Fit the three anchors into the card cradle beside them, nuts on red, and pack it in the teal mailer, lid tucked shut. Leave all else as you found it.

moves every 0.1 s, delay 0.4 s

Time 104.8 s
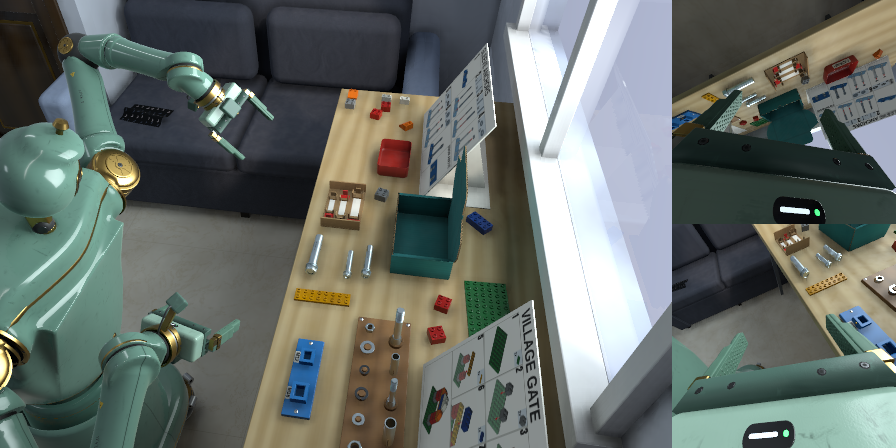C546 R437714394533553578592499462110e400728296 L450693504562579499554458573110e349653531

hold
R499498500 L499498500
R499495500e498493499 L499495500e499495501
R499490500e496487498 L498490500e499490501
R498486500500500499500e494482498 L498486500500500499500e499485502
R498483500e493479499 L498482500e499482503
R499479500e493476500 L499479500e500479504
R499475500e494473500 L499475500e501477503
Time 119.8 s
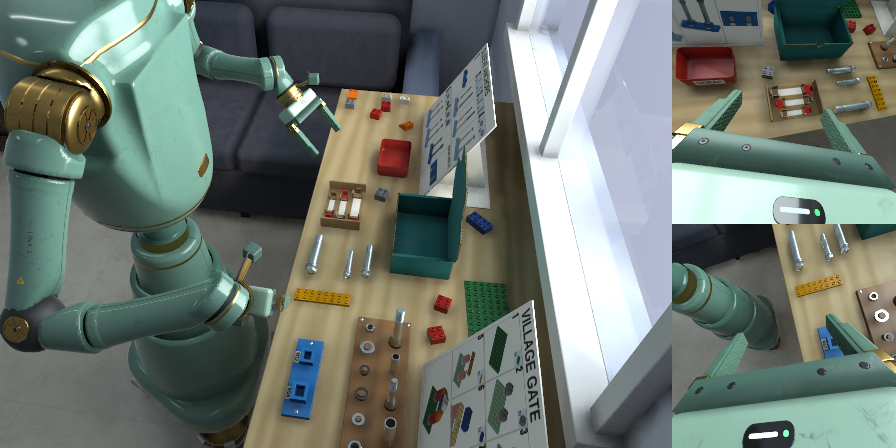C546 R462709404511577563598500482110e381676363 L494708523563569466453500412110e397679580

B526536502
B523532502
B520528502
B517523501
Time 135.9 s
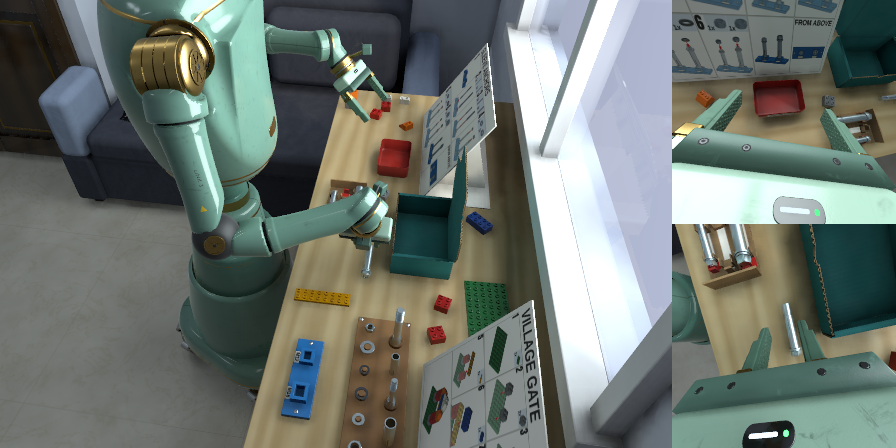C546 R516731455508590543598500483038e440688419 L525708558564569467454500411110e430679616

R500500500
R500502501
R501514506
R501527512500499500500
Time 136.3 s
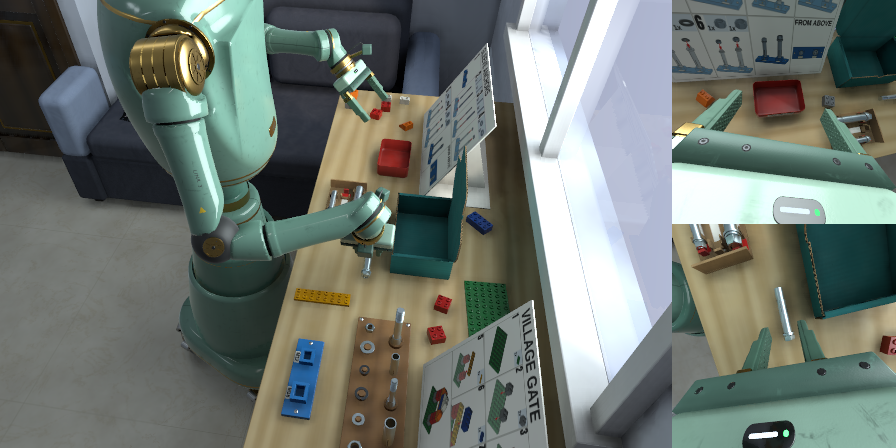C546 R517731451507591540598500483038e441687417 L525708558564569467454500411110e430679616

R501532514
R501531513499499500500
R501522510499499500500
R501511506
R500504502
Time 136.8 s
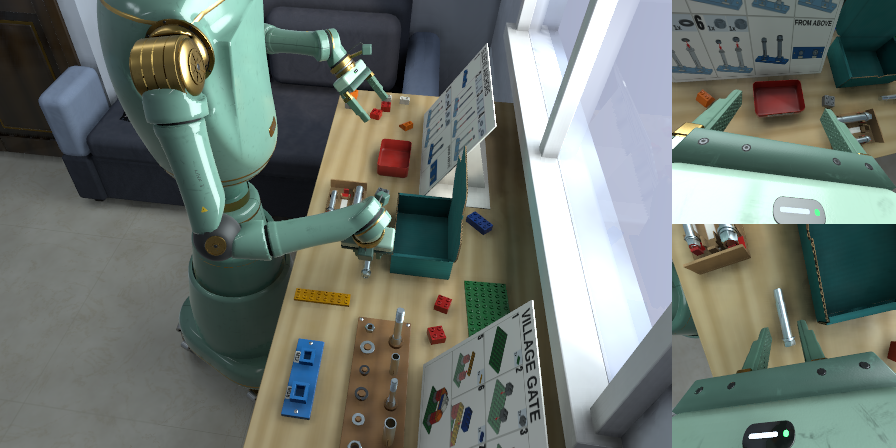C546 R517737453507591541599500483038e441688420 L525708558564570467454500411110e430679616

hold
hold
R500500500500500500463
hold
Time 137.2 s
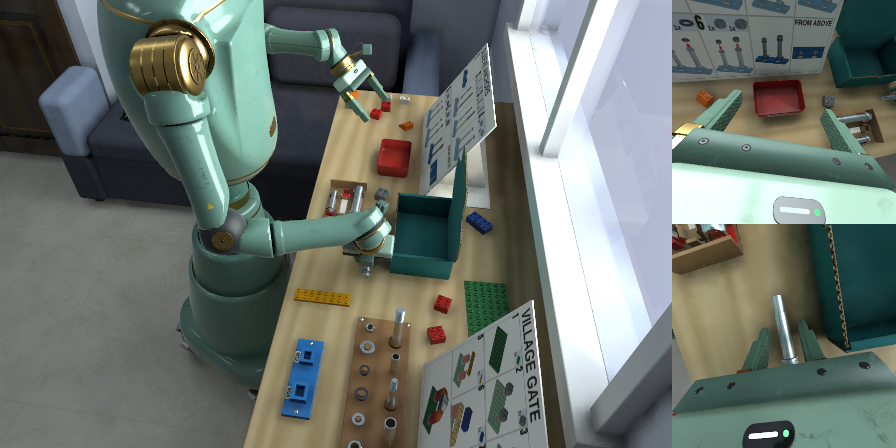C546 R518747458506591540599500484038e443690425 L525708558564570467454500411110e430679616

hold
hold
hold
hold
hold
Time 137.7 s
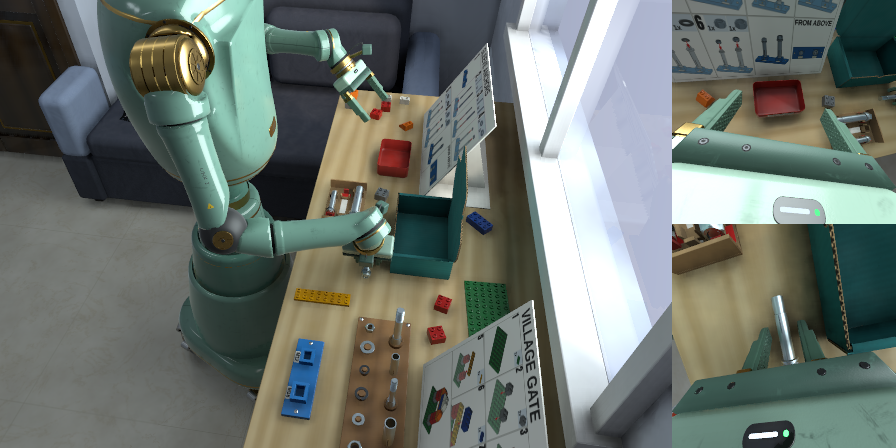C546 R518747458506591540599500484038e442690425 L525708558564569467454500411110e430679616

hold
R499482500500493500500
R498465500500485500500
R498462500501477500500
R498468501501470501500e524489489
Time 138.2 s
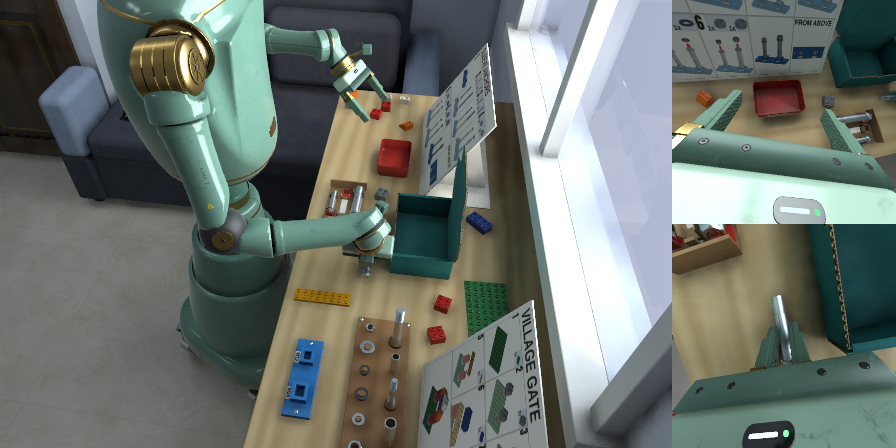C546 R518747458506591540599500484016e442690425 L525708558564569467454500411110e430679616

R497472504499467500500e526489494
R496475508497467499500
R494481514495468497500
R494489519493468495500
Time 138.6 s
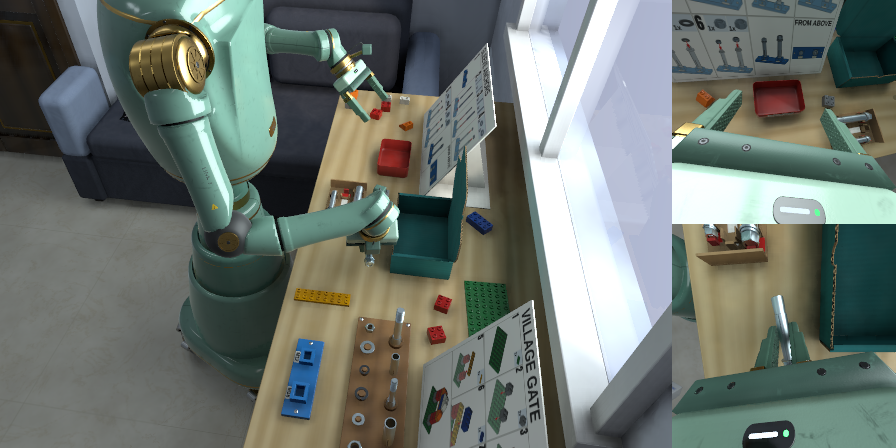C546 R517735458496591540600500510016e446687421 L525708558564569467454500411110e430679616

R495495522492468494500e514500515
R495499523492469493500
R496500523492471489500
R498500522492472486500
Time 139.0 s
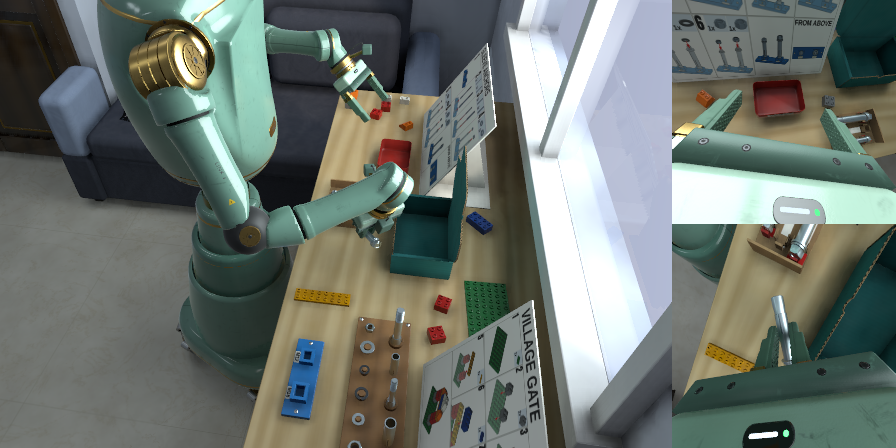C546 R515726462483594529583499555016e456683419 L525708558564569467454500411110e430679616

R498500521493472485500
R498500522494472486500
R497499524496471492500
R495499526498470498500
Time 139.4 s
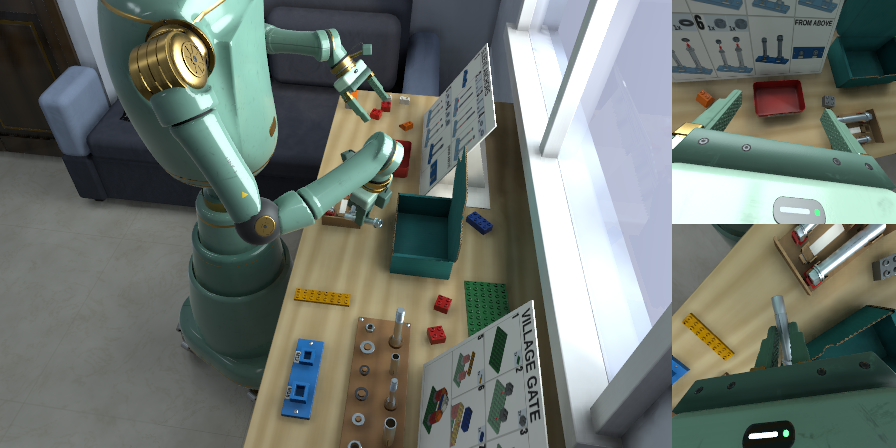C546 R513726472488599509550498586016e460684426 L525708558564570467454500411110e430679616

R494499526499469504500e510499516
R492500526500469507500
R492500526499469509500
R492500525497469509500
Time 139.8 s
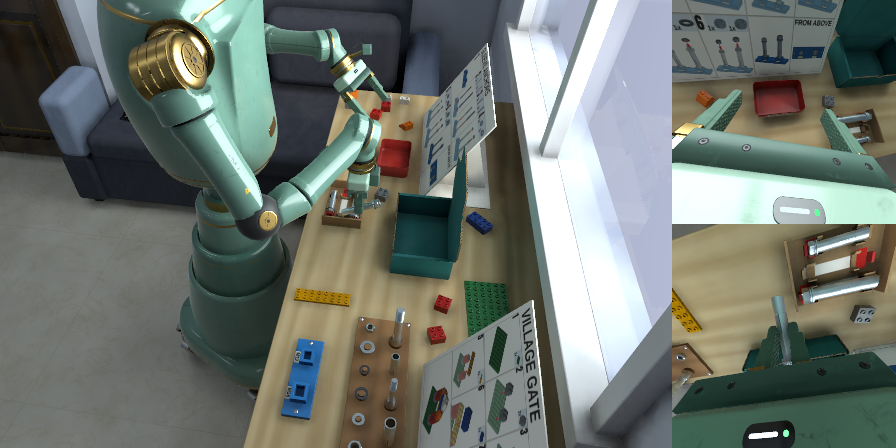C546 R512726482502600499509500600016e459686431 L525708558564569467454500411110e430679616

R493502524496470508500
R494504524495470508500e521488524
R494507522494469508500e519488526
R495510520493469508500
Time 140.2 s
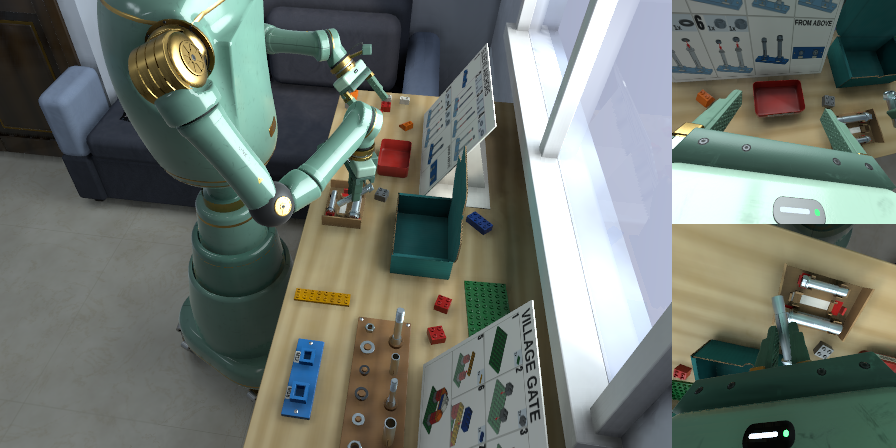C546 R508726493493600496462501593016e465684439 L525708558564570467454500411110e430679616

R495511519492470507500
R495512518490471505500e509488535
R496512517489470505500e507486537
R498511516490472505500
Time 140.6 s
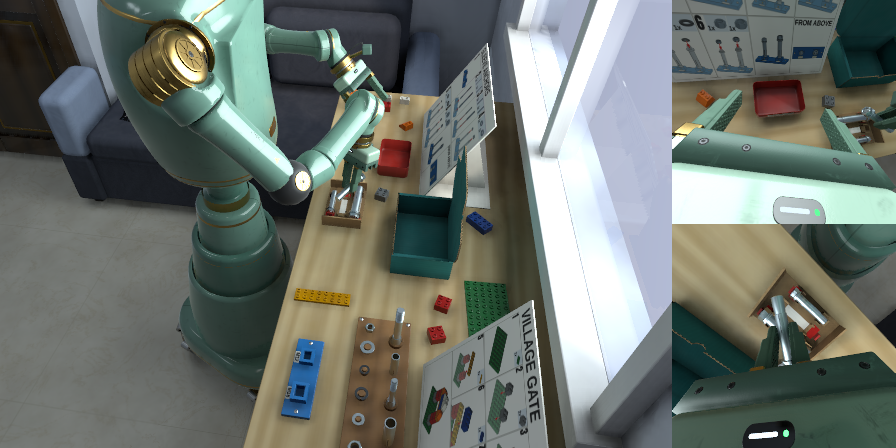C546 R506729503486597482424501565016e473680450 L525708558564570467454500411110e430679616

R499506511494483503500
R499501504498494500500
hold
hold
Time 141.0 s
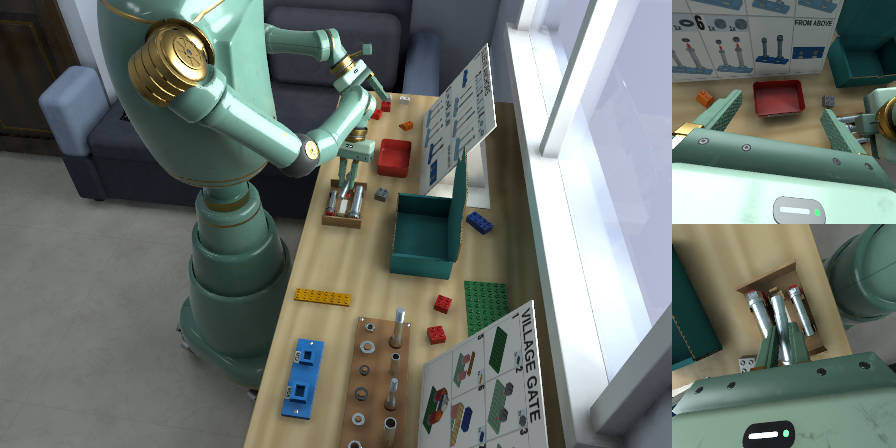C546 R504735510490591460403500526016e476675466 L525708558564570467454500411110e430679616

R498502491507500499500
R497504483513500498500
R497511482512500498500
R498517489506500499500
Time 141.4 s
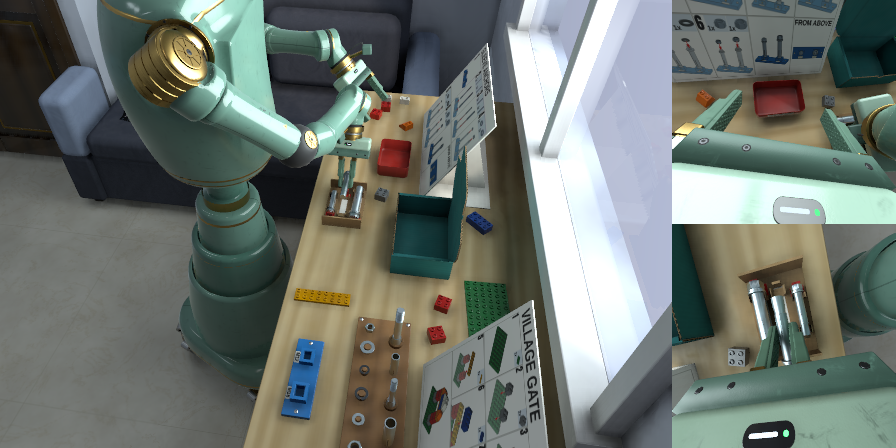C546 R504736512493590456401500516016e476674472 L525708558564570467454500411110e430679616

R499516496502500500500
R500509499
R499504496
R498501493
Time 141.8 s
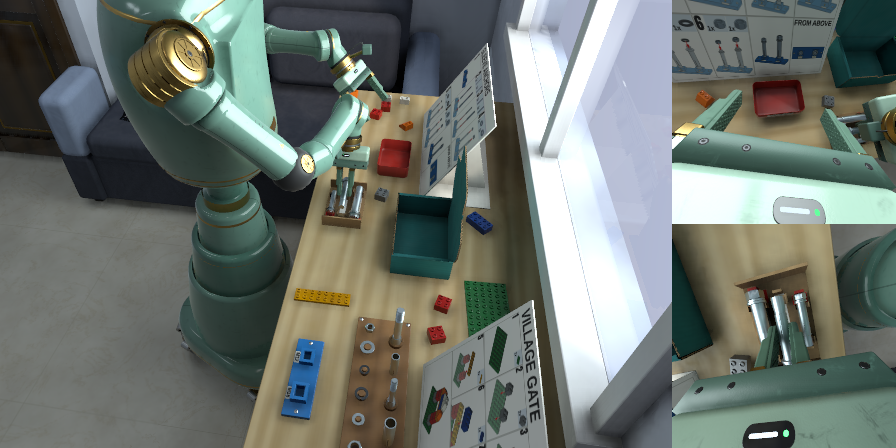C546 R503740506495595470401500516016e474678459 L525708558564570467454500411110e430679616

R499502495496500501500
R500505499491500501500
R500506501489500501500
R499505501491500501500
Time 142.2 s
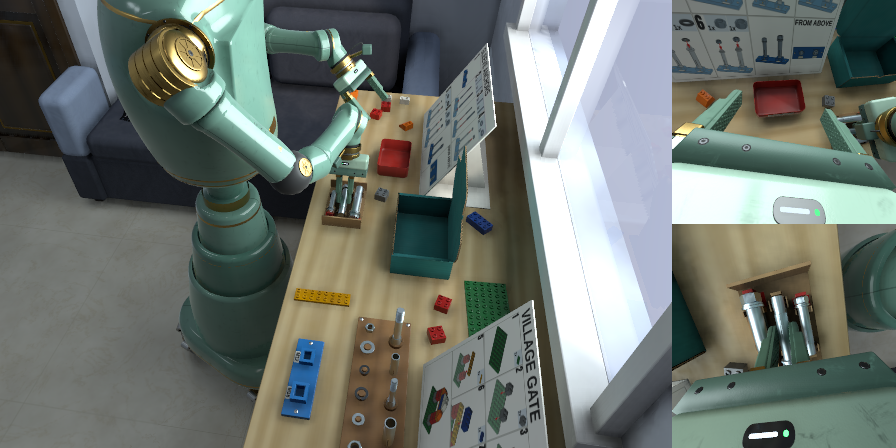C546 R503744505495595471401500516016e473679457 L525708558564569467454500411110e430679616

R500503500495500501500
R500502500
hold
hold
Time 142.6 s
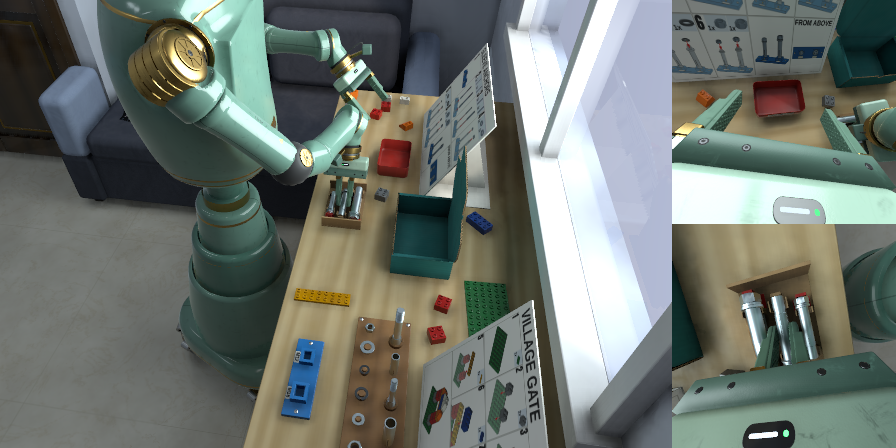C546 R503745504494591458401500516016e473678463 L525708559564569467454500411110e430679616

R500502500500500500510
R500502500500500500507
hold
hold
R500489502501499500500
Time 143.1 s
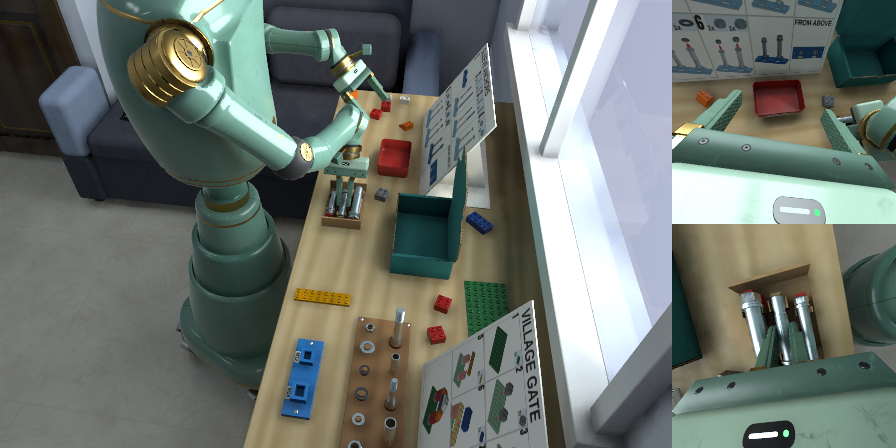C546 R503746504493590456401500516016e473677466 L525708558564569467454500411110e430679616

R501471506
R502464506500492500493e510494492
R503471502500481500500e518488485
R502480495501473500500e521486478
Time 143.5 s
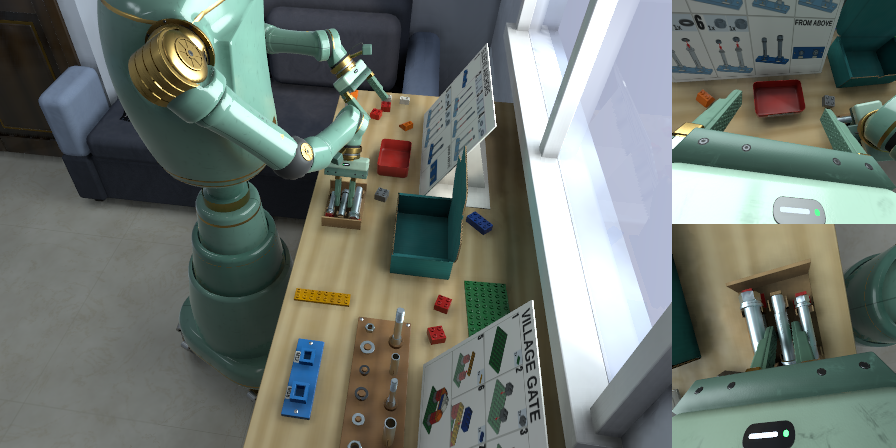C546 R503746504493589456401500516023e473677467 L525708558564570467454500411110e430679616

R501485490501471500500e515490475
R499490487500470501500
R499494486500470501500
R499496485500470501500
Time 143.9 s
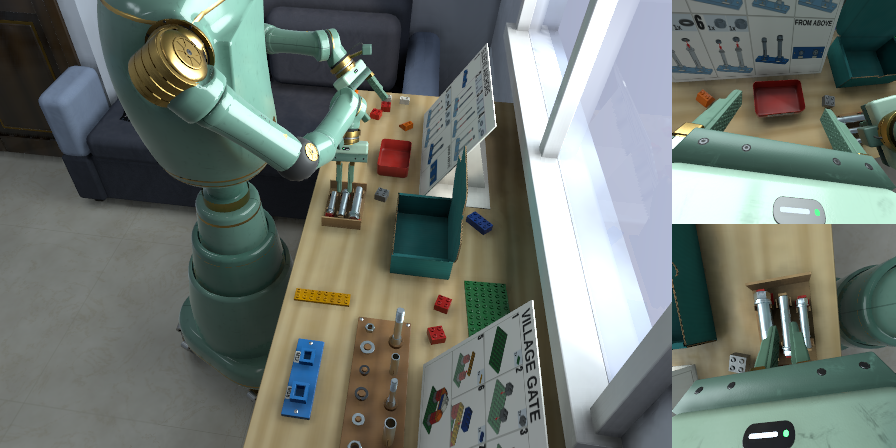C546 R503734506500590456400500502016e478675463 L525708559564569467454500411110e430679616

R498497484500471500500
R498498485500471500500
R498498485500471500500
R498498486500471500500
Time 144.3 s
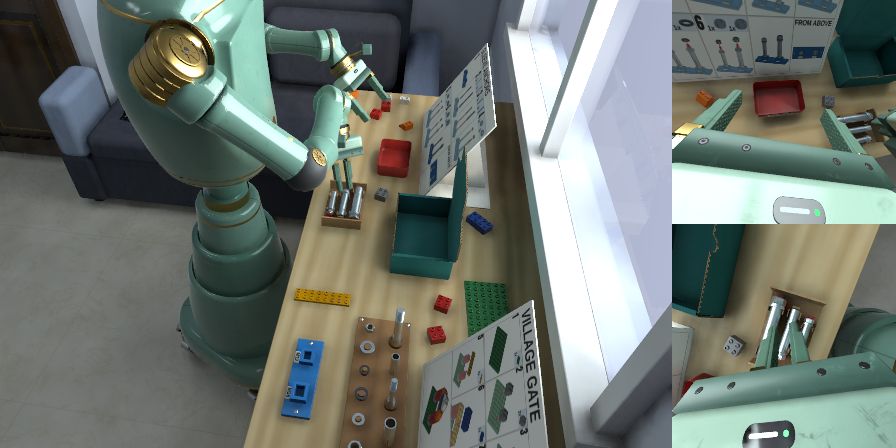C546 R503729501518590461409500458016e481673451 L525708558564569467454500411110e430679616

R498498486500471500500e496494467
R497498486500471501500e496491466
R497498486500470501500
R498498489500477500500
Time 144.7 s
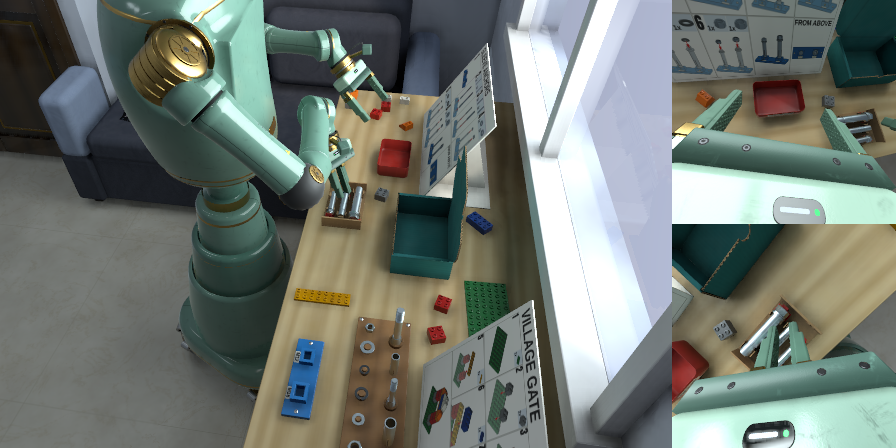C546 R503728495533590473436500423016e480673437 L525708558564569467454500411110e430679616

R498499495500489500500
hold
hold
hold
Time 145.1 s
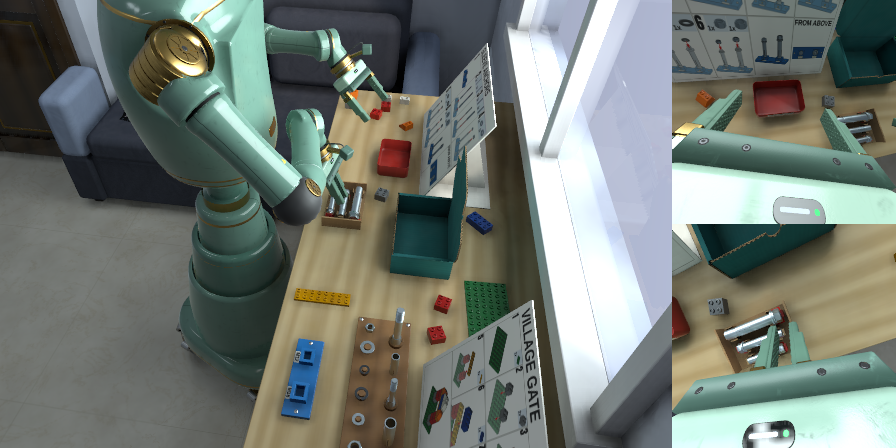C546 R502728489541591490475500403016e479668422 L525708558564569467454500411110e430679616

R501517497
R501535495
R501539496
R502534499
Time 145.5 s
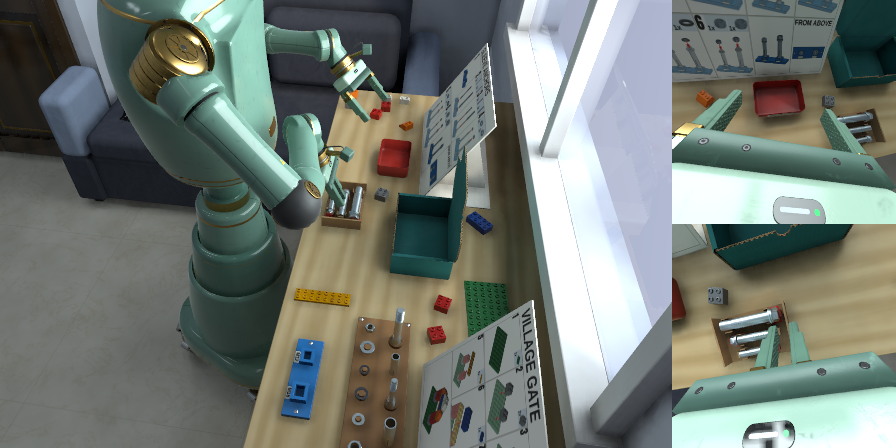C546 R501727488542591494485500401016e479666419 L525708558564569467454500411110e430679616

R503523499
R502512499
R501504500
hold
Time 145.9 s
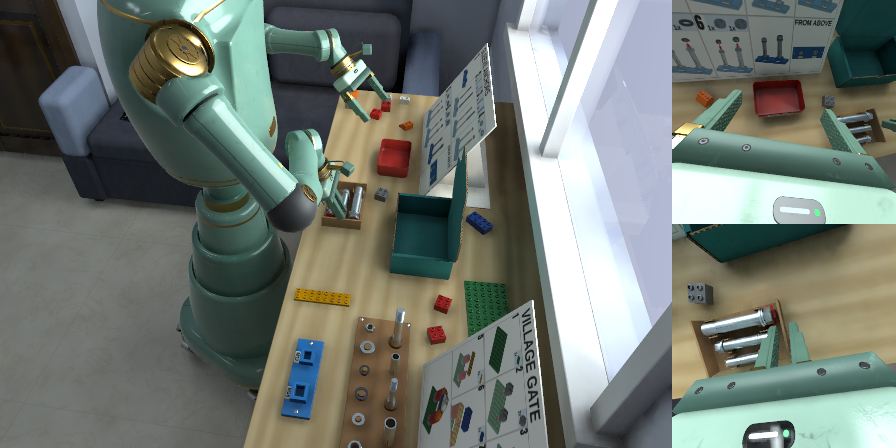C546 R502739486542591493484500401016e477669420 L525708558564570467454500411110e430679616

R500500500
R500500500500500500484
hold
R500499500
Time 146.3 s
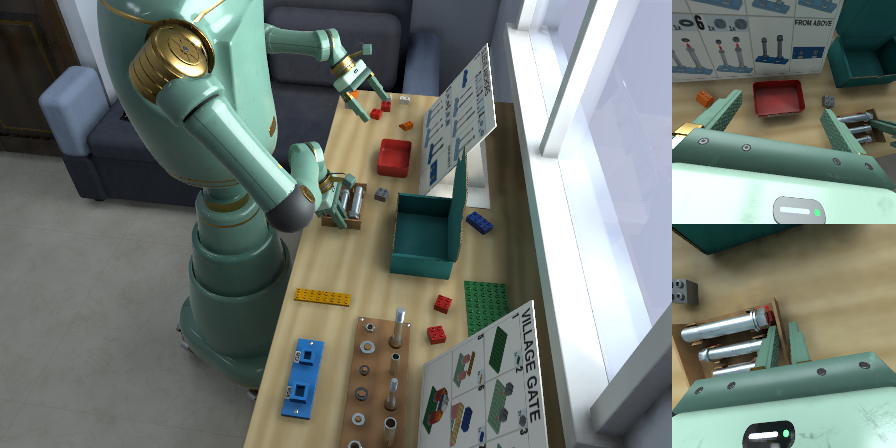C546 R503746486542591493484500401016e476670421 L525708558564569467454500411110e430679616

hold
hold
hold
hold
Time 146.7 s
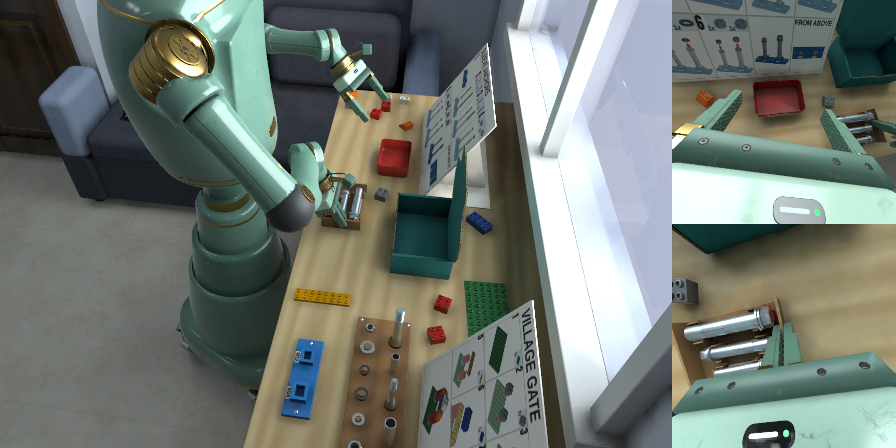C546 R503746486542591494485500401003e476671422 L525708558564569467454500411110e430679616

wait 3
R502487498
R503475497
R506464498502500499500
R508456495503500499500
R514456491
R520463486503500499500e508475481
R528475481e506475480
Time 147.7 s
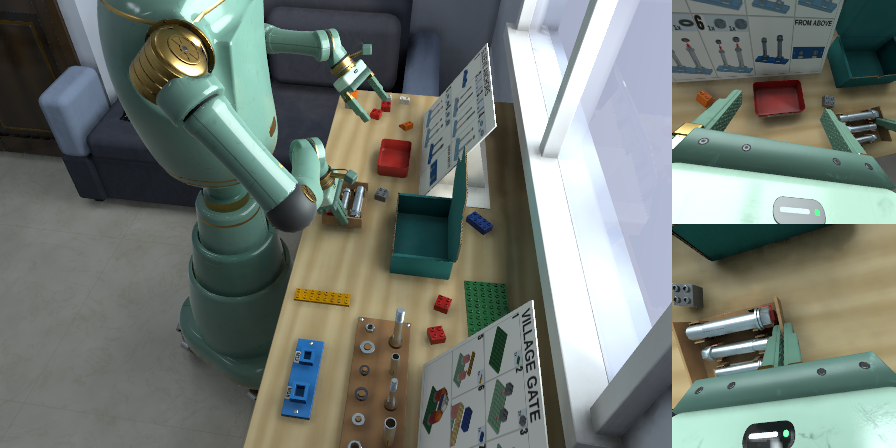C546 R504741485541591493485499401003e477669420 L525708558564570467454500411110e430679616

R533485476
R535494474501501499500
R536498474
R535500473
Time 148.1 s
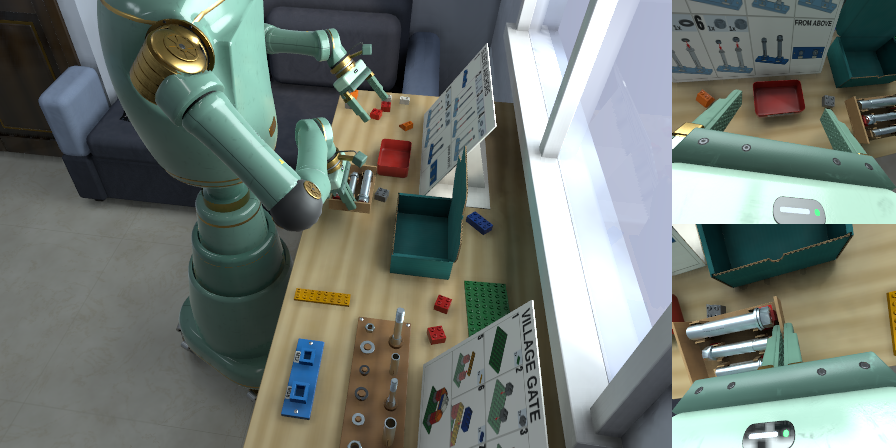C546 R509725481542591495485501401003e480660413 L525708558564569467454500411110e430679616

R535500472
R535500473
R533500475
R520499485
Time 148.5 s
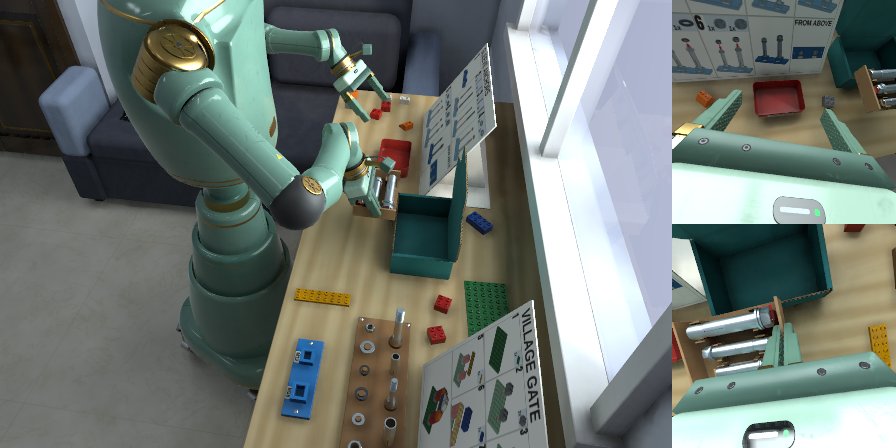C546 R524722470541591495484501401003e481653406 L525708558564570467454500411110e430679616

hold
hold
hold
hold
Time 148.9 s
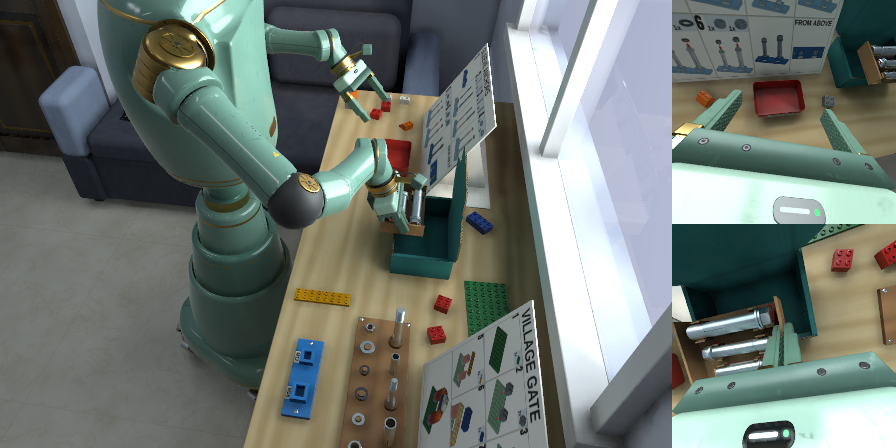C546 R539723459542591495484501401003e481649403 L525708558564570467454500411110e430679616

hold
R499498501502500499500
hold
R499498501
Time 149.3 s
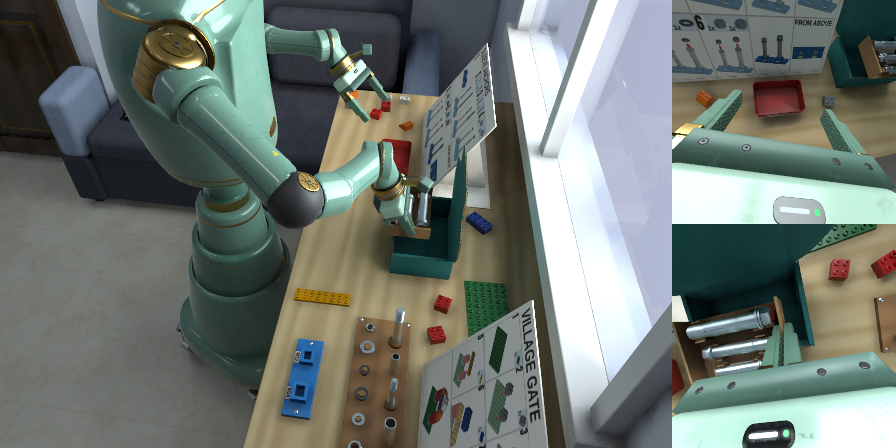C546 R541723458542591495484501401003e481648403 L525708558564570467454500411110e430679616

hold
R499498500502500500500
R499498500
R507499499
R520502497
R527507496
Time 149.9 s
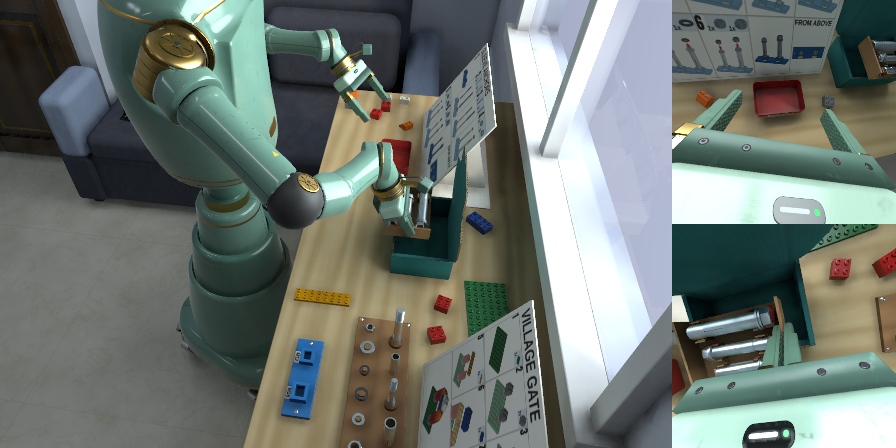C546 R541723458542590495484502401003e481649403 L525708558564570467454500411110e430679616

R525513496501499499500
R516520497
R506526499
R500530500
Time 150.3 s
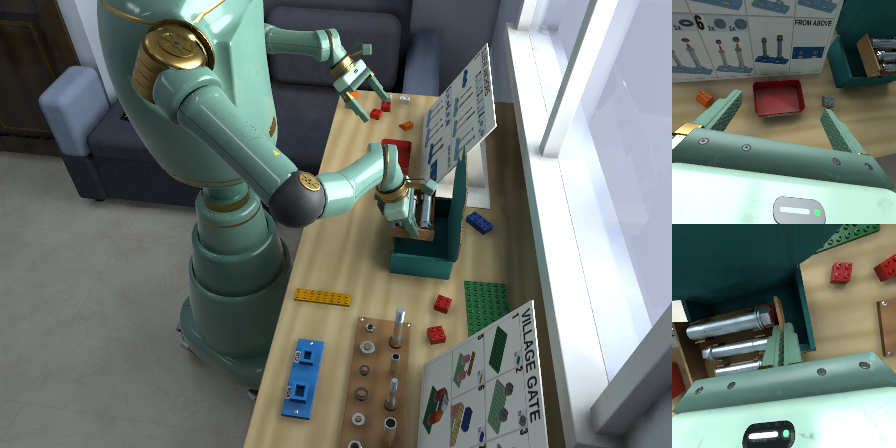C546 R545724457542591496484503401003e482649404 L525708558564570467454500411110e430679616

R498531500
R498526500
R498516501
R498507501
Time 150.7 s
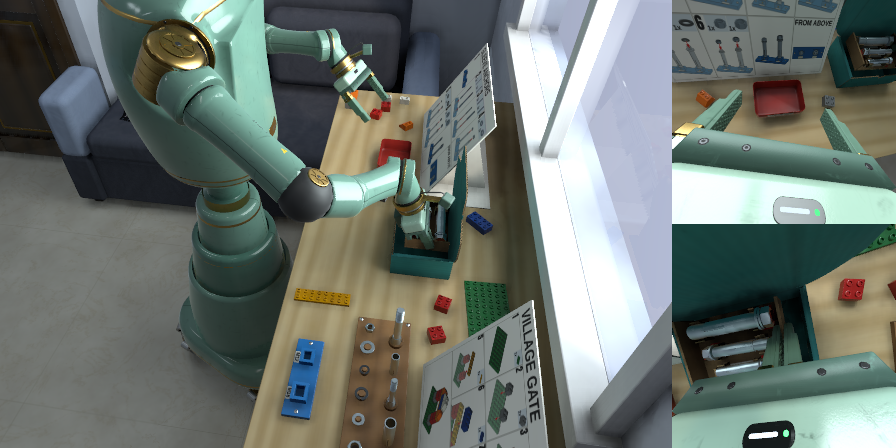C546 R553733456542591496485502401003e484653410 L525708558564570467454500411110e430679616

hold
hold
hold
R499502500500500500510
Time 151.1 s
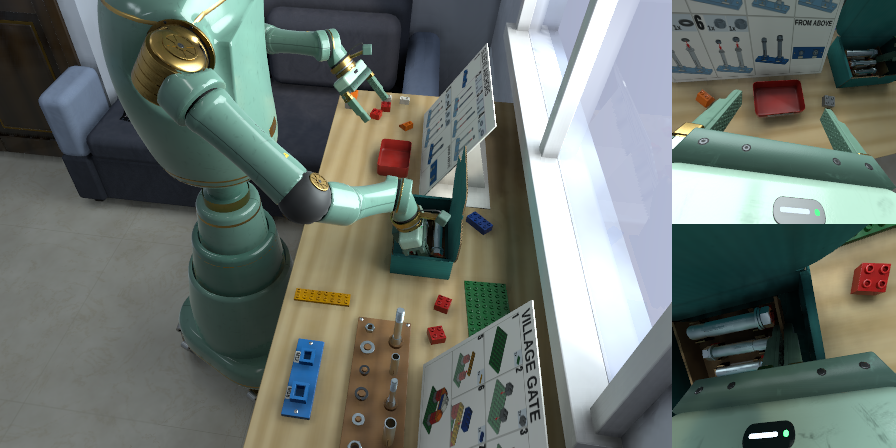C546 R553745456542591496485502401003e483658415 L525708558564570467454500411110e430679616

hold
hold
hold
R499490500 L508498489500500500493
R497472501 L522497470501501501500
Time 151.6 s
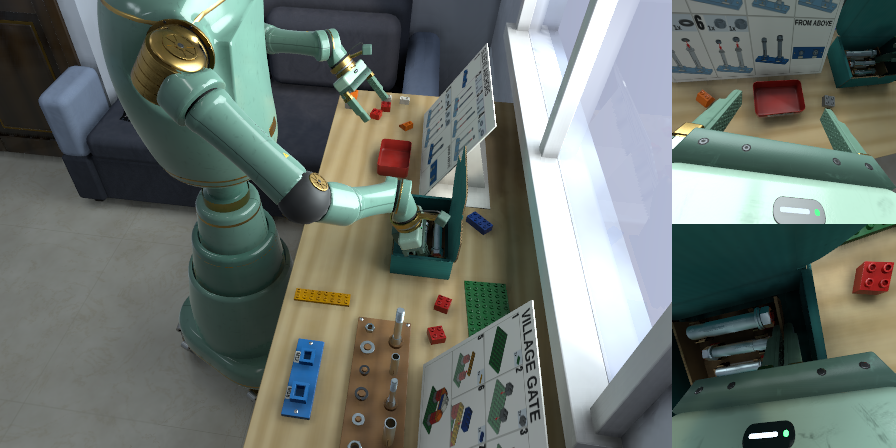C546 R553745456542591496485502401003e483658415 L525708558564569467454500411110e430679616

R497459500 L534496456501502502493
R497455499 L537495452501503502500
R498456494500497498515 L536494452501503502493
R501458488500492494500 L535494452
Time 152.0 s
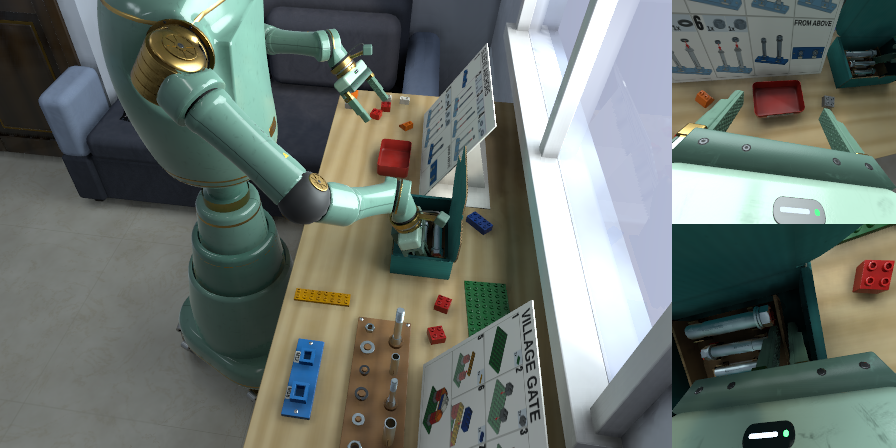C546 R553744456542591496485503401013e483658415 L526708557564569467454500411103e432681615

R504461479500486491537 L536494452501502501493
R506464472499482488500 L536494451501502502500
R507466469499480486523e472477465 L536495451501502502493
R506466468500479485500 L536495452500502501500
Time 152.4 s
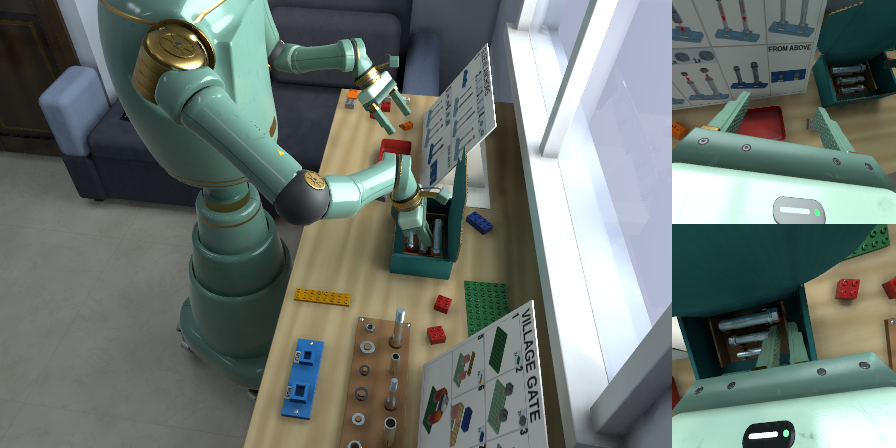C546 R551726455544590497487503401015e482650405 L542706537560572466451500413089e454689597

R505472475500483487500 L527495464500502501500
R502486488 L512497483
hold
hold
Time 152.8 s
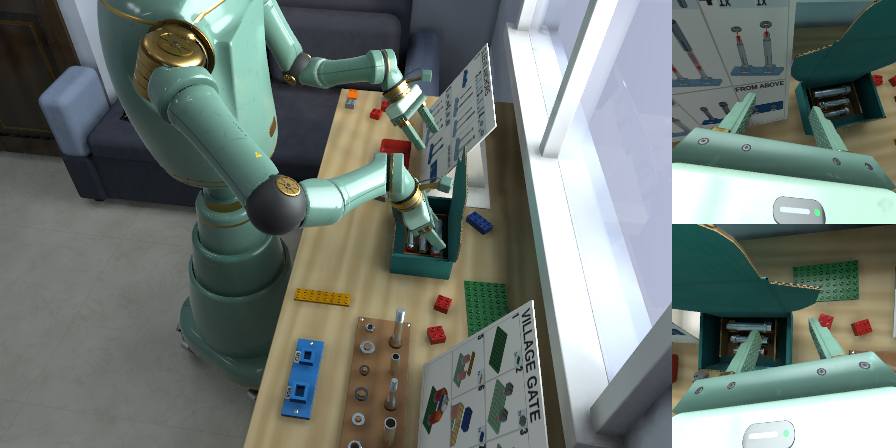C546 R553710444558581509512502401075e473641391 L558704516558574465448500415075e473688578

L500500501
R504505502 L504505494
R510513506 L510514484500501500500
R515518509 L515520481
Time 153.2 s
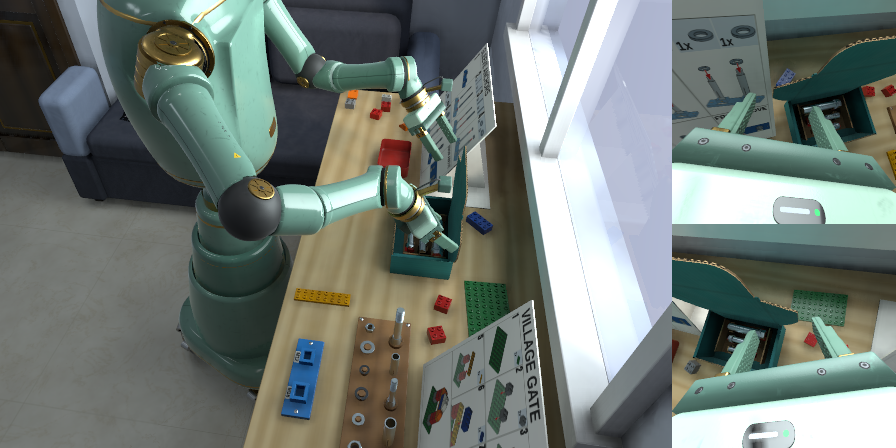C546 R555703438565574518527500404075e466636385 L565703506556575464446500416075e481684569

R517519508 L516520485
R515516506 L512516490
R510512503 L507516493
R507508504 L504516492
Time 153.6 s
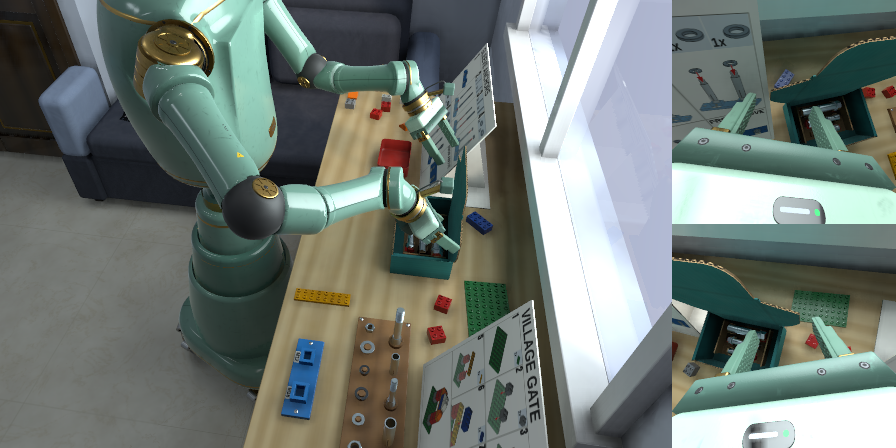C546 R557706439565574518527500404075e468638387 L567706503556575464446500416075e482683567

R503504508 L499514489
R497502511 L492513489
R490502514 L486512489
R484503515 L483508492
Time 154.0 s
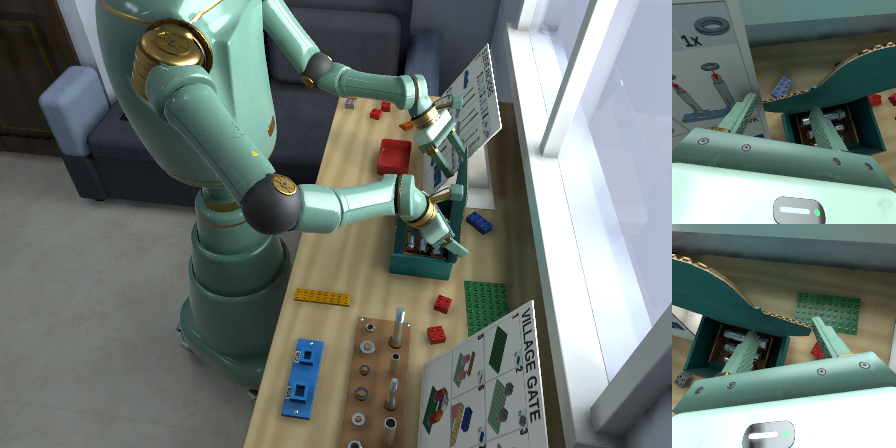C546 R563713442565574518527500404075e475642393 L572710498559573465447503416075e485681563

R480503517 L475507492
R480503519 L474505489
R482503517 L477505489
R486504514501501500487 L482505490499500501486
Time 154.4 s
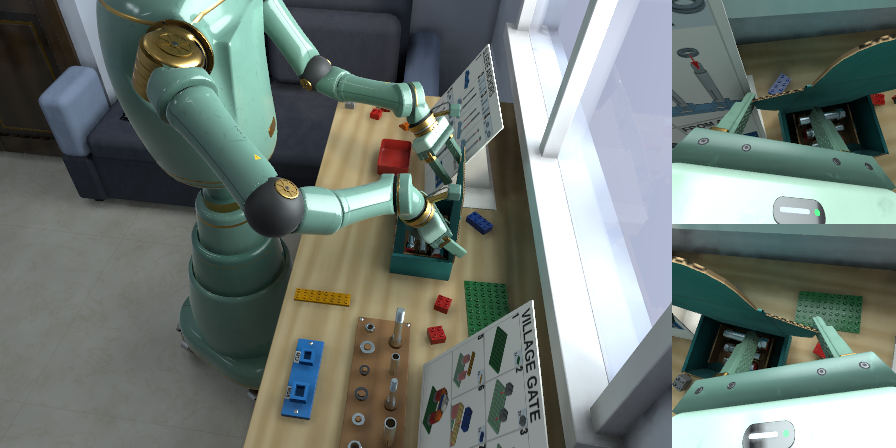C546 R561713443565574516525499403077e474643393 L570713496559574466448503415078e483682561

R490503510501503500500 L487503492499497501500
R494502508501504500486 L493502494499492501477
R498501505500504500500 L498501497500487500500
R499500504500505500487 L501501499500484500482
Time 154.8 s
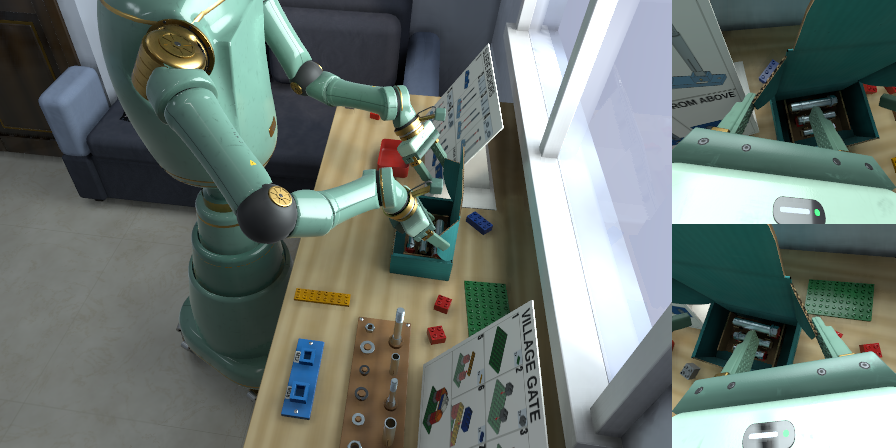C546 R553715450565574517526499403075e471646392 L561715494557574465446501416075e477686562

R501500502500506500500 L502500501500483500500
R501499502501505500500 L501500501500486500500e498497487
L500500500e509496503
L500500501500498500500e516496515
